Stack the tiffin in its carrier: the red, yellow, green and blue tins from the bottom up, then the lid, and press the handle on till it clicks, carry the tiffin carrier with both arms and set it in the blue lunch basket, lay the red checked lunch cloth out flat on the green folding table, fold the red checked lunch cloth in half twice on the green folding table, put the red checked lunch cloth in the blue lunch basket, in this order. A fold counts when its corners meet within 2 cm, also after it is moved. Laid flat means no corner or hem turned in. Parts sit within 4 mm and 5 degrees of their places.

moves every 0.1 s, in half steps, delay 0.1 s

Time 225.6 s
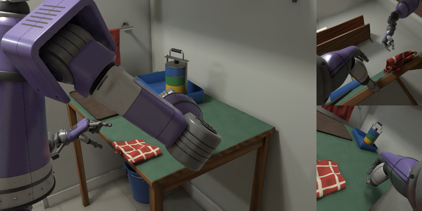C525 R510645500505597525521475594005t515532624i516560626m507544574r490540566e515590392 L443662521588542524460591490054t515502625i515411626m506456574r490460566e344609503

R541530395531478496500 L503522425506484479500t500498500i500499500
R542532391534476497500 L513520430506486479500t500487500i501516499m500500498r500499498
R541532395531476496500 L524516442505492482500t500498500i500501500m501500500r500499500
R537532400529478496500 L529512451505496485500t500489500i500508500r500500499
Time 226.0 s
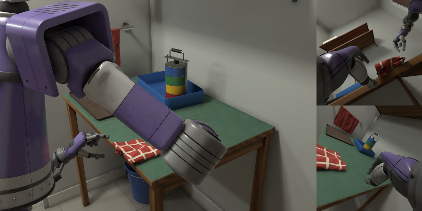C525 R519650479501589546505454588005t515532624i516560626m507544574r490540566e511583372 L445666507590528533474596490038t515491625i516420626m506456573r490459565e352618490

R532524421524484497500 L528508462505500488500t500502500i500493500m500500501r500500501
R523518445517490498500 L523504472503500492500t500502500
R513508472 L515502484502500496500
R503504492503498500500
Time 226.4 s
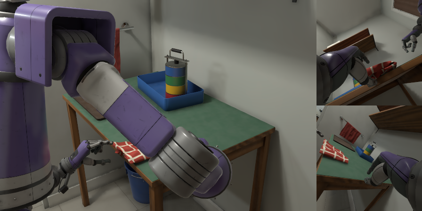C525 R524654467498582557497443582005t515532624i516560626m507544574r490540566e507583367 L450666501592521535481598493043t515493625i515414626m506456574r490459566e360621486

hold
hold
R486498518497498500500 L504500499t500499500i500502500
R469496535494496500500 L509500495t500497500i500504500
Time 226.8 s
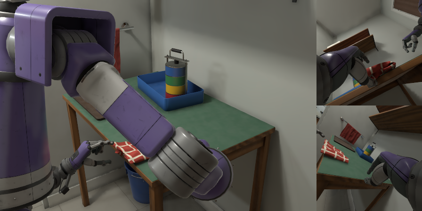C525 R523654468497582557496443582005t515532624i516560626m507544574r490540566e507583368 L450666501592521534481598493043t515493625i516413626m506456574r490459566e360621486

R450494558492492499500 L513498491
R434492574489490499500 L518498487t500497500i500504500
R427490583489488499500 L524498484e516504500
R422488587489488499500 L527498482t500498500
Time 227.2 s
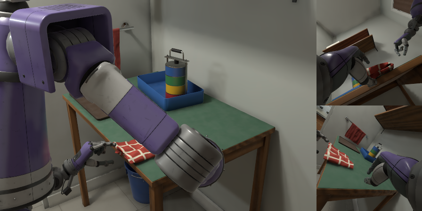C525 R510653482494586551490449585005t515532624i516560626m507544574r490540566e511585375 L454666498592521535481598493038t515490625i516418626m506456574r490459566e362622485

R421488588487488498500 L526496485t500497500i500505500
R422492584487488498500 L523498487t501481498i501520497m500500498r500500498
R429504576490490498500 L519498491t500500499i500501500m500501500r500501500
R438518568492492499500 L514500495t500503500i499493500m500500501
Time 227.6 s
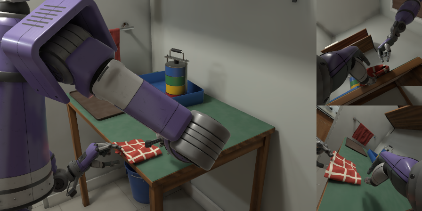C525 R494652499492590543482456588005t515532624i516560626m507544574r490540566e518586392 L459666496592521535481598493020t516479624i516431624m506457573r490460565e365623484

R445536559 L516500500i499488501m500500501r500500501
R457544545 L515500502
R470546529 L515500502
R485540516 L515500502
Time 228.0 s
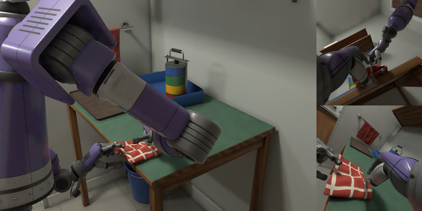C525 R485660509491591541481458589005t515532624i516560626m507544574r490540566e515594404 L462666496592521534481598493035t515487625i515419625m506457574r490460566e368623483

R495536507 L513500502
R498532501 L513500502
R502520499 L511496504
L511490506
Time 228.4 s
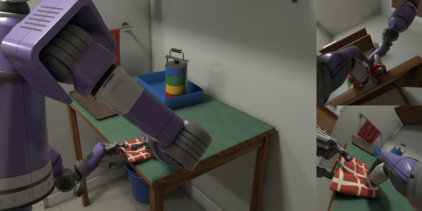C525 R484666509491591541481458589005t515532624i516560626m507544574r490540566e511599405 L465665496592521534481598493035t515488625i515419625m506457574r490460566e370623483

L508484506
L507482505
L507482505
L508486506
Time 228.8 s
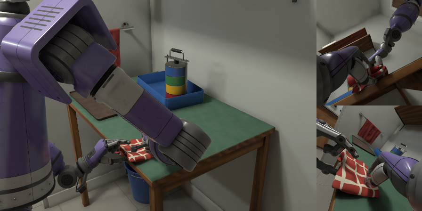C525 R484666509491591541481458589004t515533624i516560626m507544574r490540566e511599405 L466662497591521534480598493037t515490625i515419625m506457574r490460566e368623485

L512490508
L516492510t499495500
L522494513t499493500
L525496516t499491500
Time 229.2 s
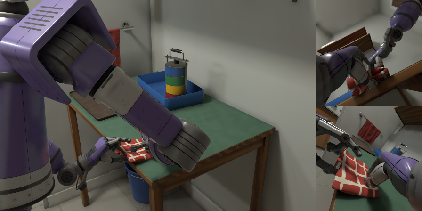C525 R484666509491591541481458589004t515533624i516560626m507544574r490540566e511599405 L467661498591523534479597492041t516494624i515419625m506457574r490460566e366623485

R501502502 Lt499490500
Lt499489500
Lt499488500
Lt499486500
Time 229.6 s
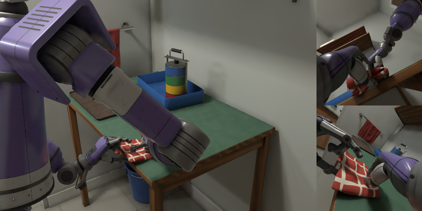C525 R484666509491591541481458589004t515533624i516560626m507544574r490540566e511599405 L467661498591525534477597491041t515493624i515419625m506457574r490460566e366622485

hold
Lt499484499
R505504503
Lt499483499
Lt499482499
Lt499482499
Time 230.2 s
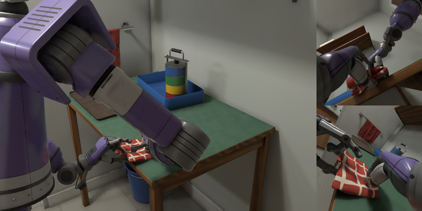C525 R484666509491591541481458589004t515533624i516560626m507544574r490540566e511599405 L467662498591525534477597491039t515492624i515419625m506457574r490460566e366622485

Lt499481499
Lt499480499
L519494513
L508500506t499479499
L501502502t499479499
L500500500t498480498
L500496500
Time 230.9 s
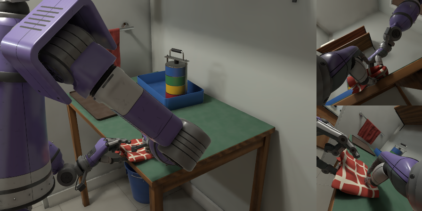C525 R485666510491591541481458589004t515533624i516560626m507544574r490540566e511599405 L466663497591524534478597492032t515484625i515419625m506457574r490460566e367623485

Lt500499500
L499498498t501513501
L500492500t501516502
L500490500
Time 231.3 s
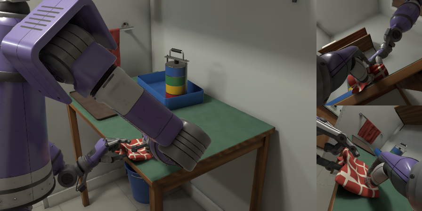C525 R485667510491591541481458589004t515533624i516560626m507544574r490540566e511599405 L466662497592521534480598493027t515479624i515419625m506457574r490460566e367623485

L500490500t500506500
L503492500
L505496503
L508498506
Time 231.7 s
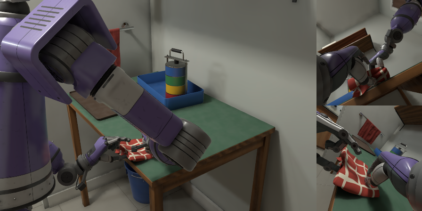C525 R485667510491591541481458589004t515533624i516560626m507544574r490540566e511599405 L466660497592521534480598493035t515488624i515419625m506457574r490460566e366623485

L512498508
L514498509
L518500511
L514500509
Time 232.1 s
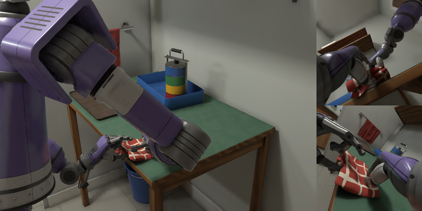C525 R485667510491591541481458589004t515533624i516560626m507544574r490540566e511599405 L469660499592521534481598493035t515488624i515419625m506457574r490460566e369623486

hold
hold
Rt500499501 L500500500
hold
hold
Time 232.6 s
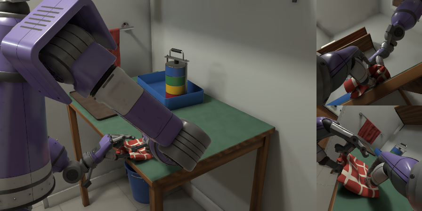C525 R485666510491591541481458589004t515533625i516560626m507544574r490540566e511599405 L470660500592521534480598493035t515488624i515419625m506457574r490460566e369623486

L501502502497500508500t500494500i500505500
L504502502493500517500
L504502502493500522500i500505500
L504502502493500522500t500496500i500505500e468492512
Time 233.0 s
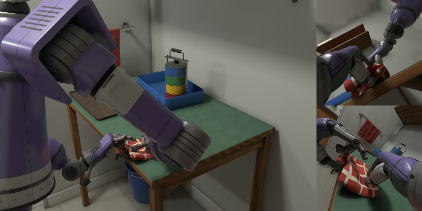C525 R485666510491591541481458589004t515533625i516560626m507544574r490540566e511599405 L471661500589531534471595489028t515483624i515424626m506457574r490460566e365622486

Rt501498500 L503504503493500522500t500496500i500505500
L504502502490500522500i500505500
L503502500490500522500t500496500i500505500
Rt500498500 L503502500493500522500t500496500i500506500
